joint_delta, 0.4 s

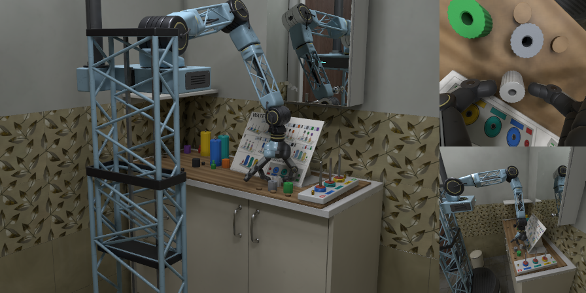R joints -8 76 -29 108 94 28 149, 572 -173 891, -1 0 -100, -43 90 0, 48, tips 0 -37 158, 30 125 157, 0 34 160, -30 125 157. Torso joints 853. Base. Camera -1349 -1188 1493, 81 55 -20, 56 -83 0

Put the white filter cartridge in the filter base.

R500501501500502499499482t500509500i500500500m500491500r500499500 B500500500
